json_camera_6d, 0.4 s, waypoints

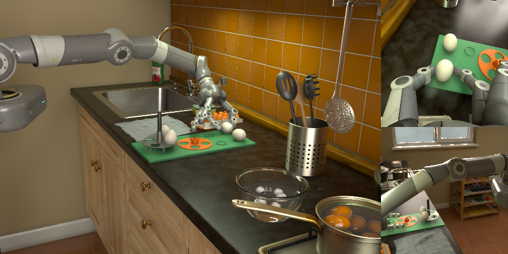R 130 -7 1591, 36 84 -40, -82 9 -56, 39, tips 0 -33 176, 30 123 158, 0 29 178, -30 125 157. Base. Camera 514, 1 -95 -30
{"arm": {"position": [0.130, -0.007, 1.591], "rotation": [0.437, -0.530, -0.727, -0.823, 0.090, -0.560], "gripper": 0.039, "thumb": [0.000, -0.033, 0.176], "index": [0.030, 0.123, 0.158], "middle": [0.000, 0.029, 0.178], "ring": [-0.030, 0.125, 0.157]}, "base": [0.000, 0.000, 0.000]}

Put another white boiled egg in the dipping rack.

{"arm": {"position": [0.130, -0.012, 1.588], "rotation": [0.437, -0.529, -0.727, -0.823, 0.090, -0.561], "gripper": 0.022, "thumb": [0.000, -0.025, 0.174], "index": [0.030, 0.113, 0.166], "middle": [0.000, 0.017, 0.174], "ring": [-0.030, 0.116, 0.164]}, "base": [0.000, 0.000, 0.000]}
